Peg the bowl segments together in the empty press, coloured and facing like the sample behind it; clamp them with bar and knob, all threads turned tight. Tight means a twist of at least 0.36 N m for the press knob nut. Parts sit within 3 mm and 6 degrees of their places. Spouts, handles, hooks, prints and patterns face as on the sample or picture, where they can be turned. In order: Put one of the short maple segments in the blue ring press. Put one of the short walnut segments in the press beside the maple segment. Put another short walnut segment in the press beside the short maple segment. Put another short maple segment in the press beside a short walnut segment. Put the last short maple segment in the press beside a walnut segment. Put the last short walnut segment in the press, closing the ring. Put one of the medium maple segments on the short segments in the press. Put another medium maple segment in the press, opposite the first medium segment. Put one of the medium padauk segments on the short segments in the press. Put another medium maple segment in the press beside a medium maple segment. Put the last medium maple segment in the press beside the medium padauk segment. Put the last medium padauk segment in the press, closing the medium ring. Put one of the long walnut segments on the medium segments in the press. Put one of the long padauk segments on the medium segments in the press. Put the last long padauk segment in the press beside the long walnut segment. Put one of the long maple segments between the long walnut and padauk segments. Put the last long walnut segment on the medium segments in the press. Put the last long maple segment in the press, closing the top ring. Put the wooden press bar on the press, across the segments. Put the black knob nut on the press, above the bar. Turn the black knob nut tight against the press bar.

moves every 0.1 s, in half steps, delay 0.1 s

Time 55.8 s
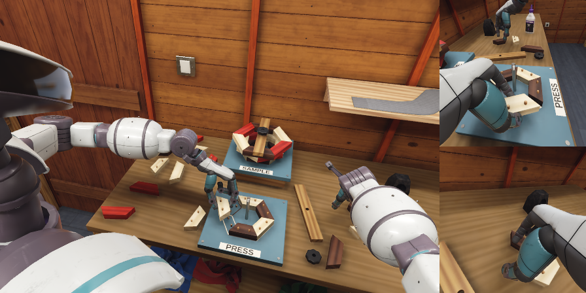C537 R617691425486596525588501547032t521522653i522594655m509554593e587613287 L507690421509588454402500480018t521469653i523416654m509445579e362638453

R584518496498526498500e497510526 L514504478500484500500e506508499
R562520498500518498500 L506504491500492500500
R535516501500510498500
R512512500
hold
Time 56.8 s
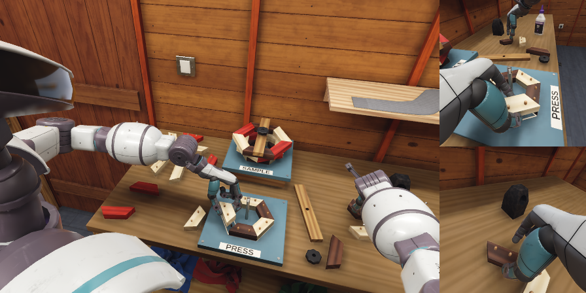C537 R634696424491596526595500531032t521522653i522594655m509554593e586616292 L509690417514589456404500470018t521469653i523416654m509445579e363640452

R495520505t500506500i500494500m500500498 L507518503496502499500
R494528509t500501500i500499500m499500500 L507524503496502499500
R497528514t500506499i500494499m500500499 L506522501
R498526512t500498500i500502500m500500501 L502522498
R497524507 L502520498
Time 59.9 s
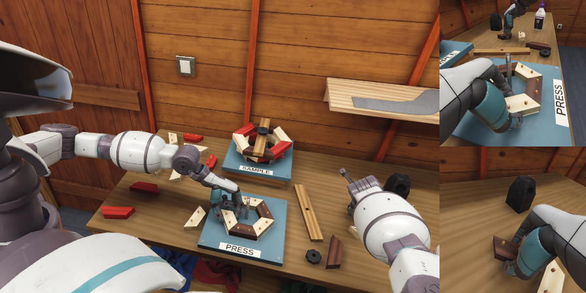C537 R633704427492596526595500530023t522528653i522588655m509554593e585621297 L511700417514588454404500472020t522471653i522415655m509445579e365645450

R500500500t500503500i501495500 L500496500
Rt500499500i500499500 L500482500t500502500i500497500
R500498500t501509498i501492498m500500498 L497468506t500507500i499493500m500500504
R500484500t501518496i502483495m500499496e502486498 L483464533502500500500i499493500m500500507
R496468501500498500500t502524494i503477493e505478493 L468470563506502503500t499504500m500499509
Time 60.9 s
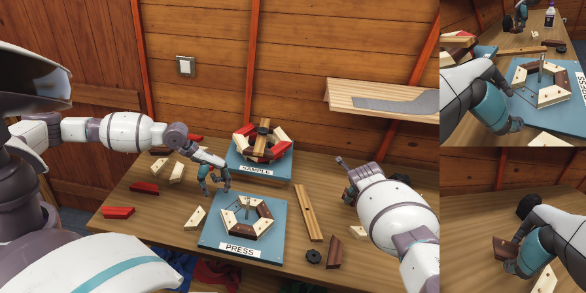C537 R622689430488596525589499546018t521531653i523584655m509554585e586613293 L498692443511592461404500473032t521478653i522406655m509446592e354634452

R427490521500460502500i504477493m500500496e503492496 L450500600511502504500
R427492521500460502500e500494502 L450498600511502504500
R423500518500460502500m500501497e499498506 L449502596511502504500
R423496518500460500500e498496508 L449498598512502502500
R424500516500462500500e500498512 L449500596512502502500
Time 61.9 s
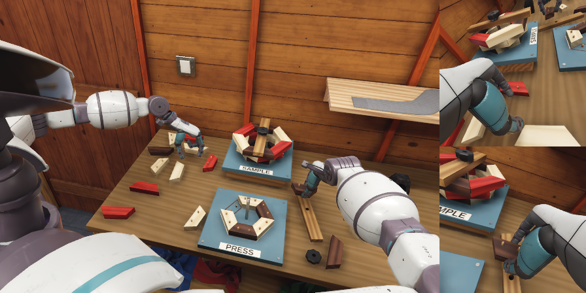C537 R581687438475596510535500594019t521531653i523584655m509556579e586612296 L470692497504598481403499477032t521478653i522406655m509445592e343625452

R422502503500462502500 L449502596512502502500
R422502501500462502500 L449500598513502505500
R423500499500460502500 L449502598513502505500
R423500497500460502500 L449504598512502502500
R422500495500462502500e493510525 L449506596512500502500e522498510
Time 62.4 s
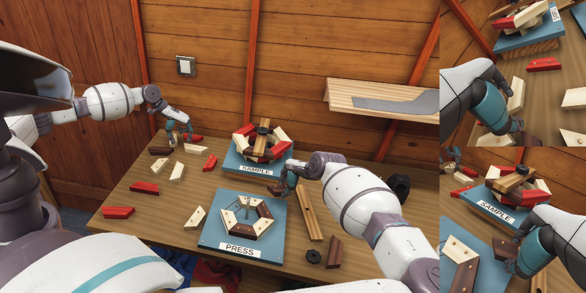C537 R560687438473596500499500600019t521531653i523584655m509556579e585615301 L456692525502600491402500479032t521478653i522406655m509445592e346624453

R420500491500462502500 L454508591511500504500e528498512
R423500489500462500500 L457512585511502504500e533502510
R425502488498460500500 L468518561510502502500e527506507
R423500489498460502500 L481518535
R421500487500462502500t504524494 L493510517
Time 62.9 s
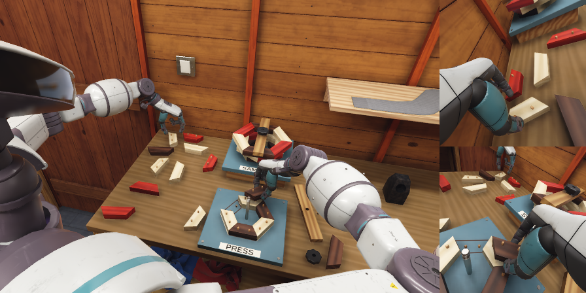C537 R539687436476596490463500593019t521531653i523584655m509556579e583618307 L445695546500600499402500481032t521478653i522406655m509445592e354625455

R419504485500462502500
R427502488500464500500 L500500498
R434502491500466500500e485506538
R449508492498474502500
R467510494498484502500
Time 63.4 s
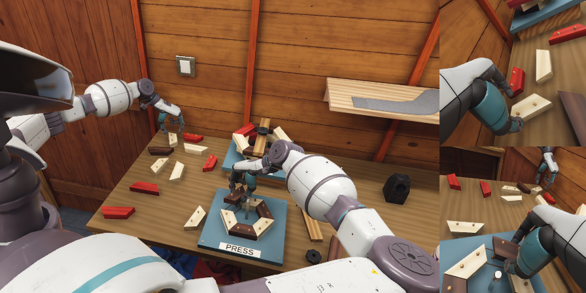C537 R519688432480597483434500575019t522531653i523584655m509556579e579621316 L445696547500600500402500481032t521478653i522406655m509445592e355626455

R486506497
R496502499
hold
hold
hold
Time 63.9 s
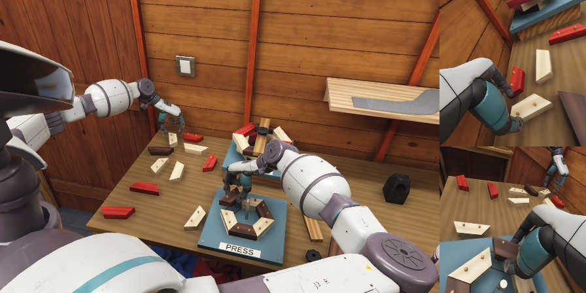C537 R516689432480596482431500572019t522531653i523584655m509556579e578623319 L445696547500600500402500481032t521478653i522406655m509445592e355626455

hold
R500500500
hold
L500500500
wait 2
R502508500500498502500 L497508495t500499500i500501500
R502516498497496504500 L496516491t500495500i500505500m500500499
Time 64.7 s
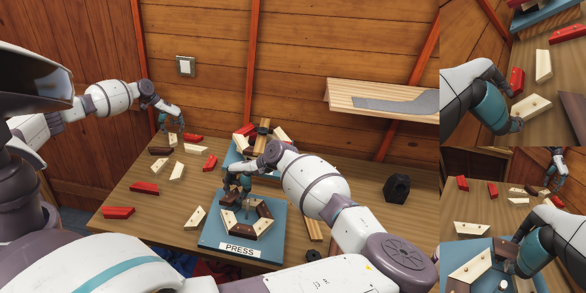C537 R516689432480596482431500572019t522531653i523584655m509556579e578623319 L445696547500600500402500481032t521478653i522406655m509445592e355626455

R502522498497496504500 L496524487t500499500i500501500m500500501
R504520499 L502526488t500495499i500505499m500500499
R505520497 L502526490t500501500i500499500m500500501
R505518495 L502522490
R505512495 L501512496
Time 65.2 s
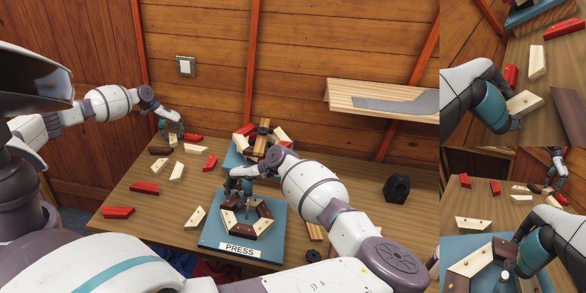C537 R517695431479596480429499571019t522531653i523584655m509556579e577627319 L444703544500600500402500481027t521475653i522409654m509445592e353628454

R505506495 Li500499500
R503504496
R500506500
R500508502
R500508502
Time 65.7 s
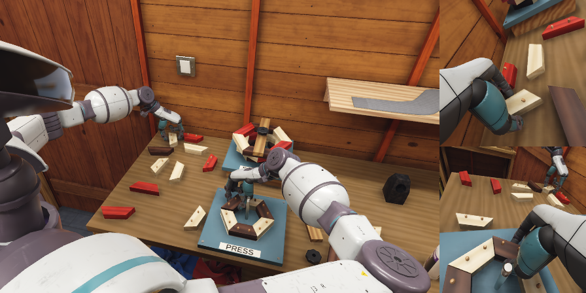C537 R518697430479596480429499571019t522531653i523584655m509556579e577628318 L444704544500600500402500481029t521476653i522408655m509445593e353629454

R500510500
R500510500
R500510498
R500508500e502498500
Re502496502
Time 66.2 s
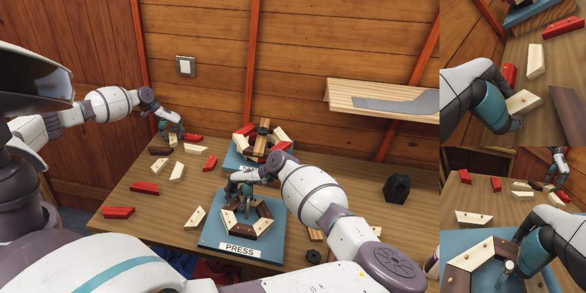C537 R518699430479596480429499571019t522531653i523584655m509556579e576629319 L444704544500600500402500481029t521476653i522408655m509445593e353629454

hold
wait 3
Rt501512497i501488497 Lt500497500i500503500
R500504498t500499500i500499500 L502502500t500495500i500505500
Ri500501500
R500502500 L500500500t500496500i501505500
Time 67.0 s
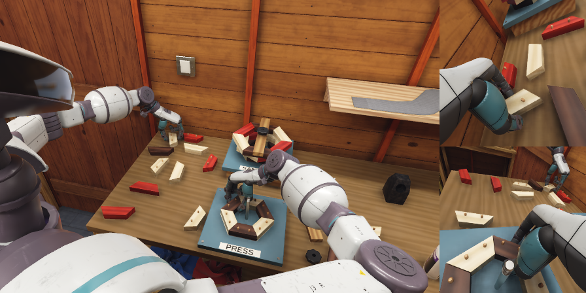C537 R518699430479596480429499571020t522530653i523584655m509556579e576628319 L444704544500600500402500481025t521474653i522410655m509445593e353629454

R500498500t501500500i500501500 Lt500497500i501505500
R500492500t500499500 Lt500497500i500501500
R500480500t500495500i500505500m500500501 Lt501493499i501507499m500500499
R504466501t499492500i499509500m500499506 L500498500t501484496i502516496m500501496
R518444499500504500500t499494500i498507500m500498509 L500484500t502477494i504524493
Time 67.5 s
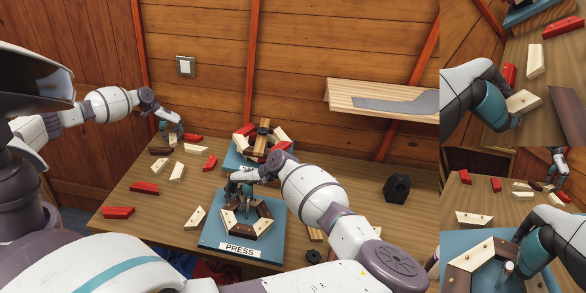C537 R518698430479596480429499571024t523527653i523587655m509556579e577628319 L444704544500600500402500481020t522470653i523414655m509445593e353629454

R539434499502508498500t499497500m500498509e518462479 L503464496m500500496
R572454497503514496500m500500507e521466467 L507436483500498500500t502476494i504524493m500500496
R598484496503518496500m500501505e518480459 L515420466500496500500i503524493m500500496
R609502494505520495500t500501500e517492456 L528428440500492500500m500500496
R613500495505522493500m500500502e515490456 L540440420500490500500
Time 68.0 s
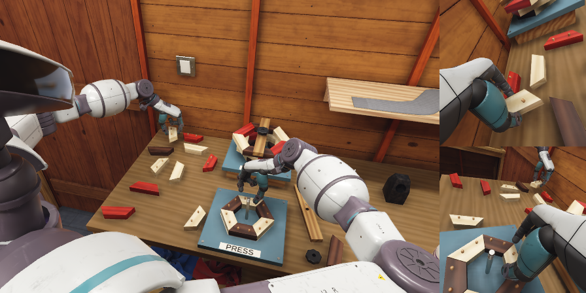C537 R532686430479596484437499577033t521521653i521594655m509554591e581620312 L446692540500600500402500479017t521469653i524415655m509446586e348624454

R613500495505522493500e512490460 L546460407500488500500m500500496
R611498493503520493500e511490461 L549476402498488500500
R611502487503520493500e511492463 L550490398498488500500t503476493m500500497
R609502484503522493500e511490461 L550496400498486498500m500499498
R611496483504522491500e509486461 L552494400498486498500
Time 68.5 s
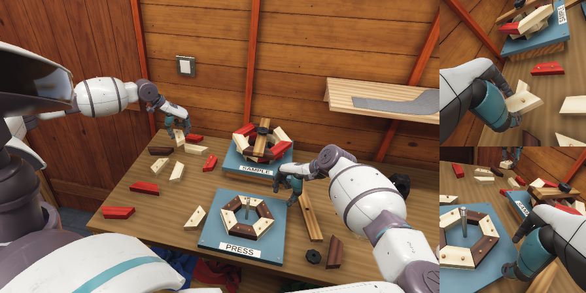C537 R563686428482598491453499588032t522522653i521594655m509554593e584618301 L458682515499600501405499468017t521469653i523416654m509446581e337618451

R608500478504522491500e509490465 L551500396498486500500
R606500476504522491500e507490465 L550500398498488500500
R607500472502522490500e507490465 L550500400498488500500
R606500469502520492500e506490467 L552500400498488500500
R604504465502520492500e504492466 L550504398498486500500
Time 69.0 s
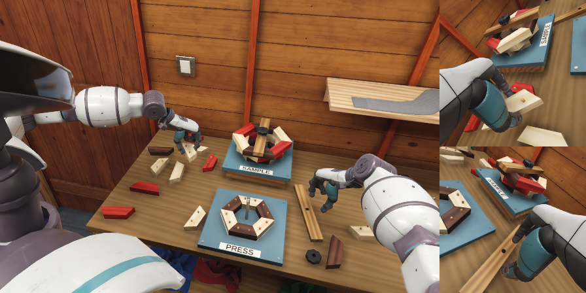C537 R593686422489599497472500596032t522522653i521594655m509554593e586615291 L472681488500600501410500456018t521468653i523415654m509445580e337619450

R603500463502522490500e504490466 L552500398500486500500
R604496459502522490500e504490466 L552498398500488500500
R602502456502520492500e503494472 L551502396498488500500
R598506456500520492500e503496476 L550500400498486500500
R584518463500518492500e499500484 L551498402500486500500
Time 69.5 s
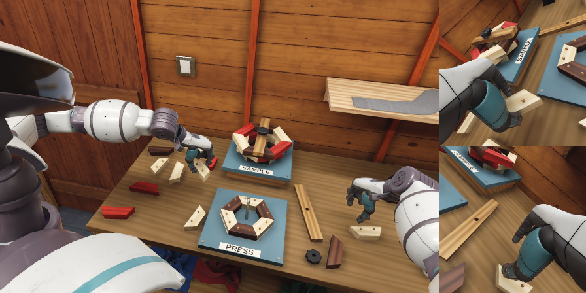C537 R621686411495600500492500600032t522522653i521594655m509554593e588614283 L485682460500600500416500445018t521468653i523415654m509445580e347626453

R567542470500514492500 L552502398500488500500
R540548483501508494500 L552502398500488500500e590540509
R515540495500504498500 L550500400500486502500e599538507
R502522500 L550500400500486502500e606540500
L550500400500488500500e611544493
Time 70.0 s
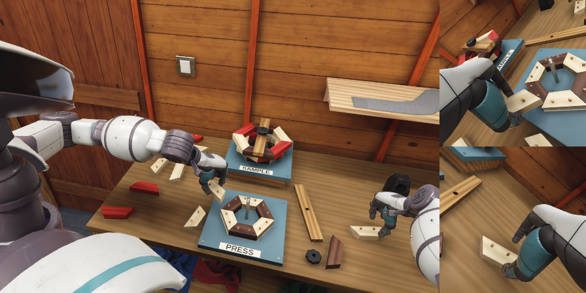C537 R636695404500600500503500600032t522522653i521594655m509554593e587617282 L499682432500600500424500435018t521468653i523415654m509445580e370637455

L547504403500488500500e611542487
L544508411500488502500e605540482
L535506433500492500500e581528481
L522510457500496500500
L508508481
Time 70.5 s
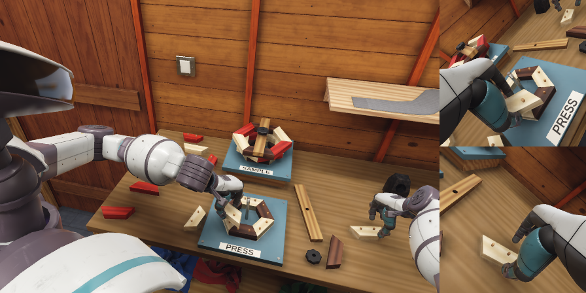C537 R637695404500600500503500600032t522522653i521594655m509554593e587616282 L511683408500600501432501427018t521468653i523415654m509445580e397647451

R498498502
L500500502500500500500
L500500500
hold
hold
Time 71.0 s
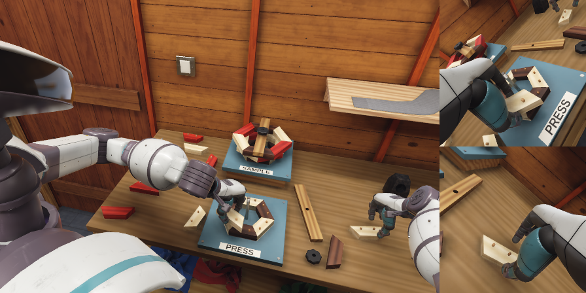C537 R636695404500600500503500600032t522522653i521594655m509554593e587617282 L512684405500600501432501426018t521468653i523415654m509445580e399649450

hold
R500500500
hold
hold
hold
R496508499t500502500i501497500 L502508502498500500500
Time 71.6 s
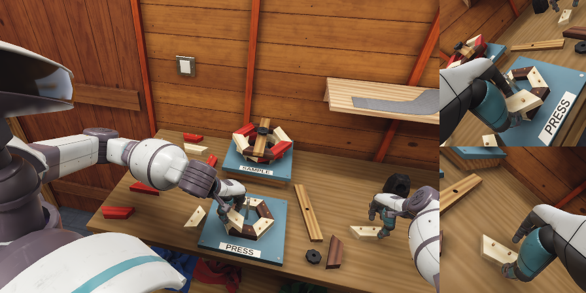C537 R636696404500600500503500600032t522522653i521594655m509554593e587617282 L512684405500600501432501426018t521468653i523415654m509445580e399649450

R492518498t500505499i501493499m500500498 L503514505496500499500
R488528500t500501500i500497500m499500500 L501520504496502497500
R487530502i500501500m500500501 L502520502
R488528500 L500520500498500500500
R492520500 L500518498t504476493m500499499
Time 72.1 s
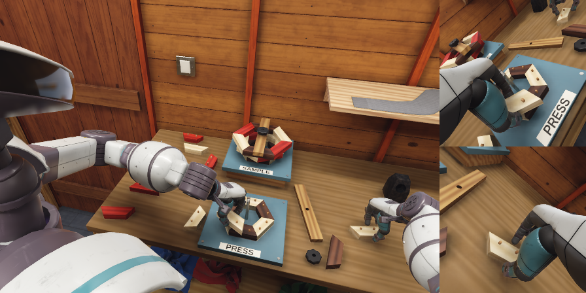C537 R634702404500600500503500600028t522524653i522592655m508554593e586619282 L513688406501600498432500427018t521468653i523415654m509445580e397650449

R496510499 L500514498
L500508500
L500504502
L500504502
L500508500
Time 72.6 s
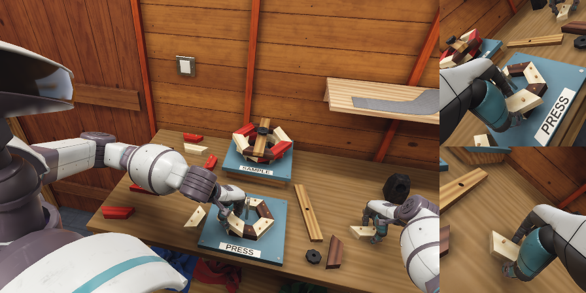C537 R633703404500600500503500600029t522524653i522592655m509554593e586620281 L513691406501600498432499427018t523468653i523415654m509444579e396652449

L500508500
L500510500
L500512500
L500514500e496500499
L500512500e498498502
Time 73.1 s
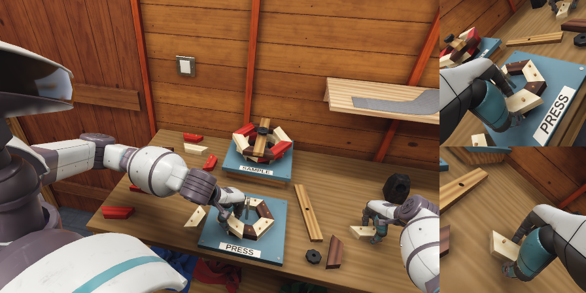C537 R633704404500600500503500600029t522524653i522592655m509554593e586620281 L513693406501600498432499427018t523468653i523415654m509444579e396653448

R500500502
L500508500
hold
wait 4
R502498502
hold
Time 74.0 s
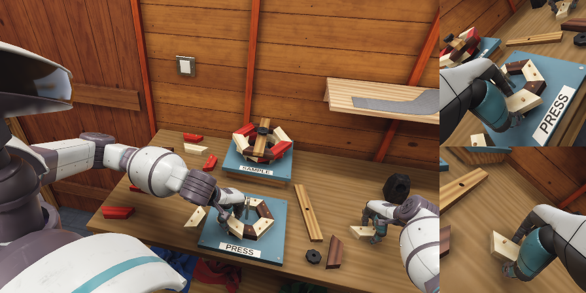C537 R633704404500600500503500600029t522524653i522592655m509554593e586620282 L513694406501600498432500427018t523468653i523415654m509444579e395652448

hold
Lt502477493
hold
Rt500503500i500496500 Lt501488497i502512497
R502502500t500505500i500495500 Lt500500501i500500501
Ri500495500 L500506500t500501500i500499500
Rt500504500i501495500 L500502500
Rt500504500i501495500 Li500500499
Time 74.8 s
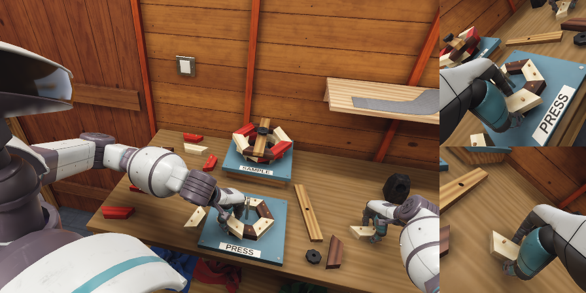C537 R633704404500600500503500600023t522528653i522588655m509554593e586621282 L513694406501600498432499427021t522470653i522414655m509444579e395653448

Ri501495500 L500496500t500501500i500499500
R498500500t500507498i501492498m500500498 L498486500t500505500i499496500m500500501
Rt501516496i502483495m500499496 L498472500t500509500i499492500m500501506
R498494500t502524493i503477492 L495462517500498500500t499507500i499494500m500500507
R498480500i503478494m500500496 L486458542500496500500t499503500m500500507
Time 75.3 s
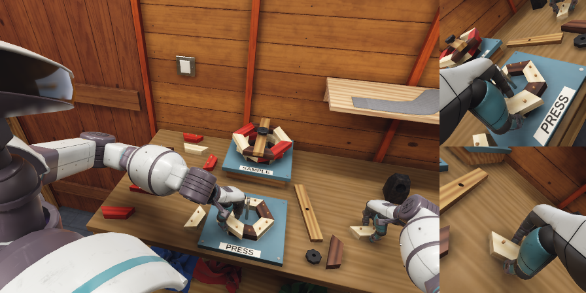C537 R633704404500600500503500600019t522530653i523584654m509554591e586620282 L512691406501600498432499427028t522475653i522409655m509444581e396652449

R482464507500504498500t502525494i503478494m500500496e507474487 L474464570500494500500m499500507e453462522
R450456515500512498500m500500496e508462479 L467478589500492500500m499501506e437460521
R421456521500518500500i504477493m500500496e506460477 L462488601500490500500m500501505
R406464525500522500500 L460496602500490500500m500500502
R399474527500526502500t503523494i504476493m500500496 L462500605502492502500m500500501
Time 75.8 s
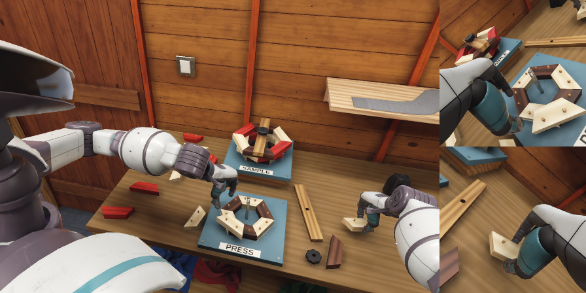C537 R623695407501600501511499599017t521531653i523584655m509554585e588613277 L506683425501600498437499422032t521478653i521406655m508446591e383643453

R397484529500526502500 L464504603502492502500m500500501
R396482531500526502500m500500497 L466504603502490500500e442474503
R397484529500526502500m500501498 L466504603500490500500e447474502
R395484529500526500500 L464502603500490500500e451476501
R394482531500526500500m500502498 L462502603502490498500e456480498
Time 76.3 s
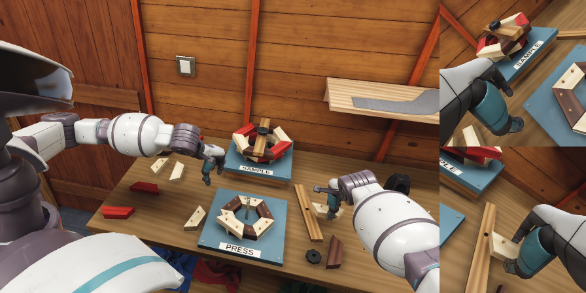C537 R595689415500600500534500594018t522531653i523584655m509554580e588610278 L496684454500600498444499417032t521478653i521406655m509446593e367636455

R394482531500526502500 L462502603502490498500e460480498
R397484529500526502500 L464502603502490500500
R394488531500526500500e491510568 L464502603502490500500
R394486531500526500500e487508577 L464502603502490500500
R397486529500526500500e482510582 L464502605502490500500
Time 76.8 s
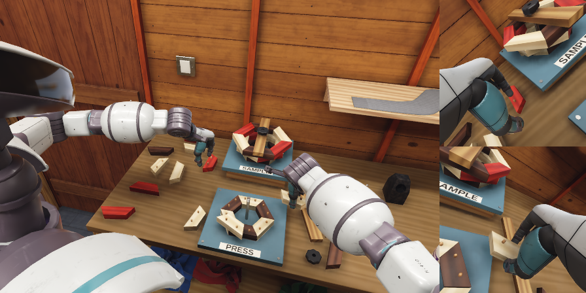C537 R567684423500600501556500583018t522531653i523584655m509556578e587613292 L486684482500600499452499412032t521478653i521406655m509446593e357631454

R403492528498524502500e480514584 L462504603500490500500
R420496523498518500500e480512574 L464502603502490500500
R444502516498512500500 L464504603502490500500
R470502508500508500500 L464504603502490500500
L466504601502490500500
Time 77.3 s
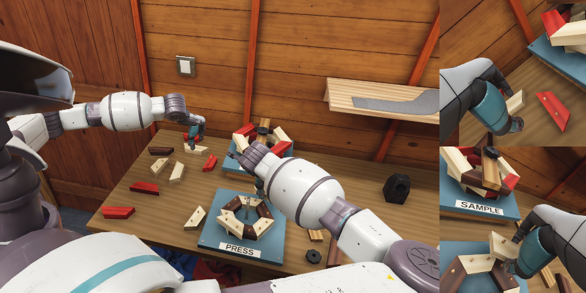C537 R544682430500600500571500571018t522531653i523584655m509556578e582616311 L476685511500600499460499408032t521478653i521406655m509446593e354628455

L467506600502492500500e511494504
L466512601502492500500e515494505
R500502500 L465522597502490500500e521502506
L469538588502490500500e524510505
L479542565
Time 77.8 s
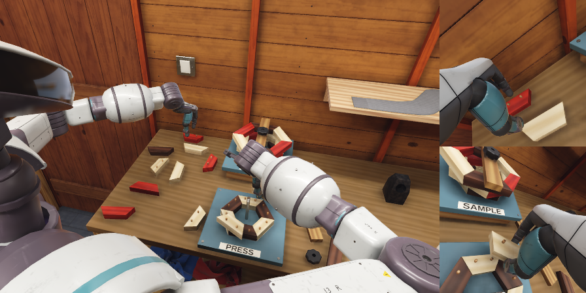C537 R543682431499600501572500569018t522531653i523584655m509556578e582617312 L467688538499600499468499405032t521478653i521406655m509446593e358627456

L489536537
L495526513504498501500
L500514500
hold
hold
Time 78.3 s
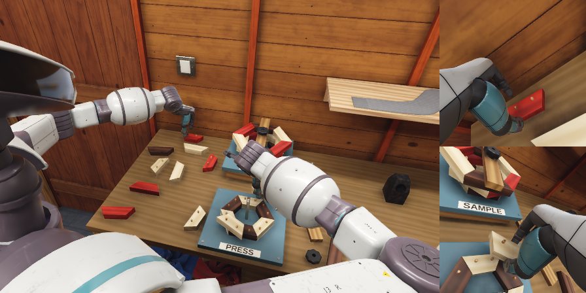C537 R543683431499600501572500570018t522531653i523584655m509556578e582617312 L463696548499600500471500404032t521478653i521406655m509446593e362629456

hold
hold
Rt504523494
R498500500
hold
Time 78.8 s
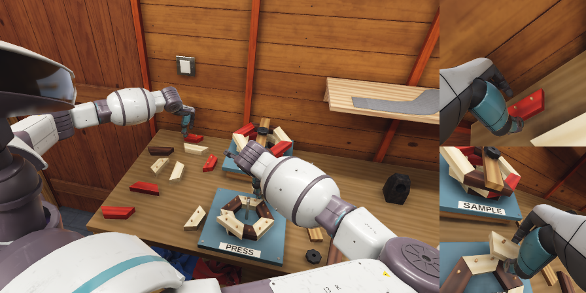C537 R543683431499600500572500570019t522531653i523584655m509556578e582617312 L463696548499600500471500404032t521478653i521406655m509446593e362630456

hold
hold
R500508498500496500500 L502510498t500499500i500501500
R499516494500494502500 L505518495t500495500i500505500m500500499
R501522494502494502500 L509528496t500499500i500501500m500500501
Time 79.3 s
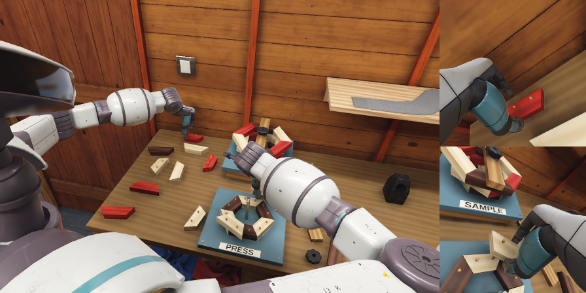C537 R542684430499600500571500571019t523531653i523584655m509556578e582617312 L464697548499600500471500404031t521478653i521406655m509446593e362630456

R503522496 L511528498t500497500i500503500m500500499
R500524498 L511526498t500501500i500499500m500500501
R500522500 L509522498
R500514500 L505512497500500498500
R500506500 L500504498
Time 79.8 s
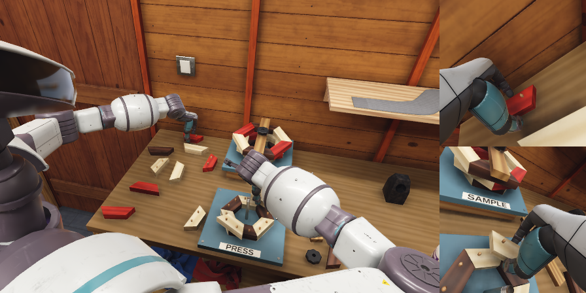C537 R542690430498600501569500572019t523531653i523584655m509556578e582621310 L466704547499600500471500404029t521476653i522408655m509446593e365633455

R500504500e500494502
R500504500 L500500500
R500506500
R500510500
R500512500
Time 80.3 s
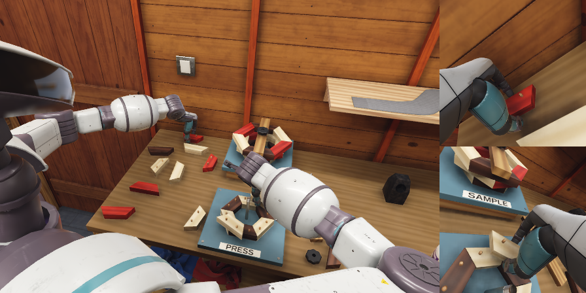C537 R542692430498600501569500572019t523531653i523584655m509556578e582621310 L466704547499600501471500404029t521476653i522407655m509446593e365633455

R500512500
R500512498
R500512498
hold
hold
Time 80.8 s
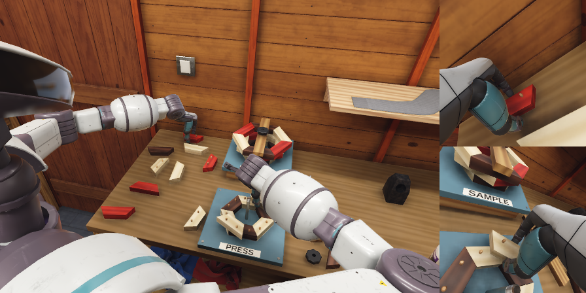C537 R542693430499600502569500572018t523531653i523584655m509556578e581622310 L466704547500600501471500404029t521476653i522407655m509446593e365633455

hold
hold
hold
Rt501523494
L502498502
hold
L502498502
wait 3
Rt501512497i502488497 Lt500497500i500504500
R500508500t501500500i500499500 L502502502t500495500i500505500
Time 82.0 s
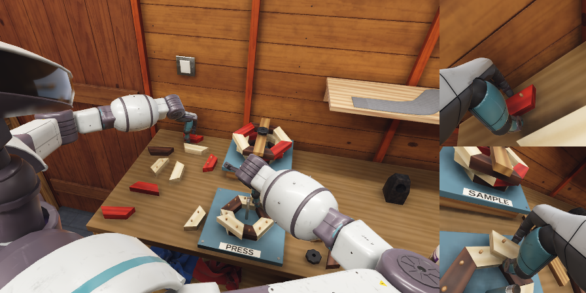C537 R542693430498600502569500572018t523531653i523584655m509556578e581622310 L466704547500600501471500404029t521476653i522407655m509446593e365633455

R500506500t500499500i500501500 Li501505500
R500502498 Lt500496500i501505500
R500498498t499500500i500501500 Lt500497500i501505500
R500492500t500499500 Lt500497500i500505500
R500482500t500495500i499504500m500500501 Li500504499m500500499
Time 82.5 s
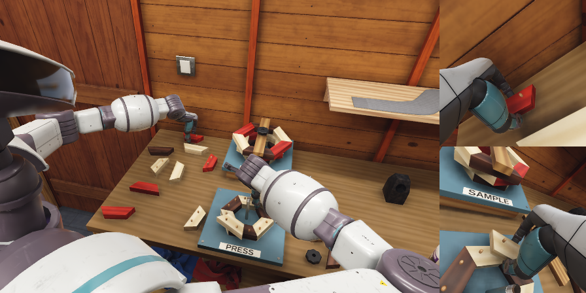C537 R542693430498600501569500572022t523529653i523587655m509556578e581622310 L467704547499600501471500404021t522471653i523414655m509446593e365634455

R503470496500498500500t499492500i498508500m500499506 L498498498t501487497i502512497m500500497
R518454483500494502500t499494500i499507500m500499507e514470470 L500486498t502478494i503520494m500501496
R535442468503490505500t499497500m500500507e524460439 L503470493500504500500t502476493i503522493m500500496
R553442449505484507500i500501500m500500507e529458404 L516456468500514500500t502476494i503524493m500500496
R568456432504478509500m500500506e525466379 L525456442500526502500m500500496
